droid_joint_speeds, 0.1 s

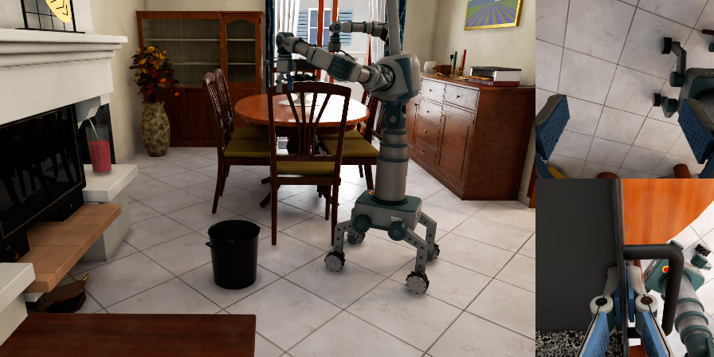R joints -15 136 41 98 131 -88 94, 474 -297 1079, 3 3 -100, -86 -50 -4, 3. L joints 160 80 -129 104 104 -108 22, 406 477 998, -1 0 -100, 0 -100 0, 96. Torso joints 225. Base. Camera -436 2149 1194, 46 -83 -31, -87 -49 0

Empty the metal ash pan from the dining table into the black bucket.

[-0.02, 0.06, 0.02, 0.00, 0.02, 0.02, 0.04, 1.00, -0.02, 0.02, -0.02, -0.05, -0.02, 0.02, -0.06, 0.00, 0.001, -0.157, 0.087, 0.38]
